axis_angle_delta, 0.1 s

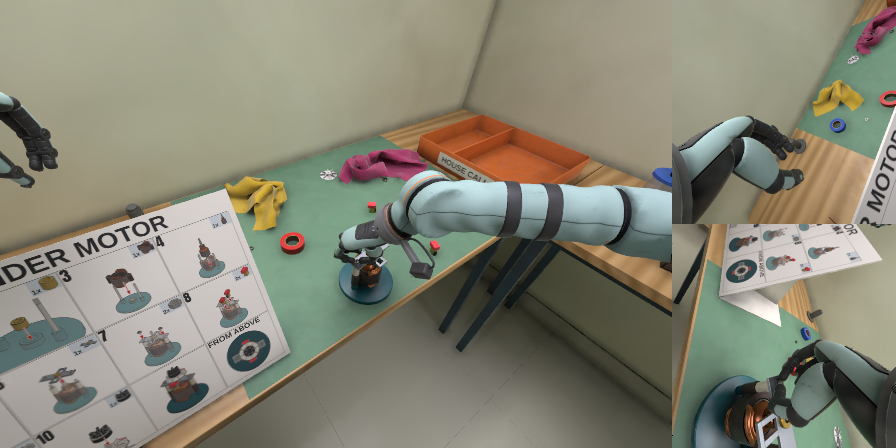R 506 -87 93, 19 -6 -98, 30 95 0, 1, tips 14 29 90, 17 47 92, 5 38 54. L 483 307 327, 0 0 -100, -99 -12 0, 23, tips 13 -22 104, 20 -57 105, 5 -57 106. Base. Camera 174 -8 507, 72 -8 -69, -10 -99 2

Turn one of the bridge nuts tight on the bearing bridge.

right position: -0.1 -0.2 -0.2; rotation: 0.00 0.00 -1.00 21.5; gripper: 0.0; thumb: 0.1 0.7 -0.3; index: 0.0 -0.8 -0.5; middle: 0.0 0.0 0.0
left position: 0.0 0.0 0.0; gripper: 2.3; index: 0.0 0.0 0.0; middle: 0.0 0.0 0.0
base: 0.0 0.0 0.0
